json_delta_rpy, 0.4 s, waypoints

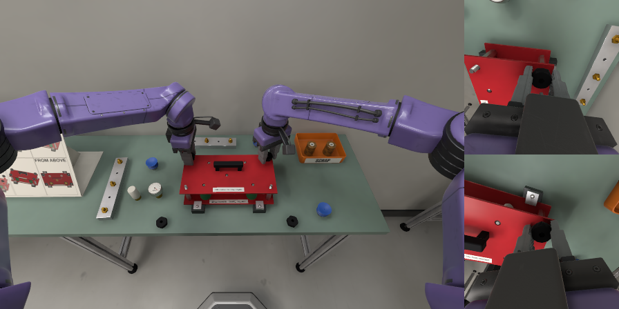R 536 -112 109, 0 0 -100, 47 -88 0, 30. L 536 132 109, 0 0 -100, 100 -6 0, 31. Base. Head 0 52. Camera 125 -1 637, 62 0 -78, 0 -100 0

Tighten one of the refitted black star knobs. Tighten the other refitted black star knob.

{"right": {"position": {"x": 1.7, "y": 1.0, "z": -0.5}, "rotation": {"roll": 0.0, "pitch": 0.0, "yaw": -64.6}, "grip": 0.01}, "left": {"position": {"x": 0.0, "y": 0.3, "z": 0.1}, "rotation": {"roll": 0.0, "pitch": 0.0, "yaw": -64.1}, "grip": 0.01}, "base": {"forward": 0.1, "left": 0.0, "turn_left": 0.0}, "head": {"pan": -0.1, "tilt": -0.1}}
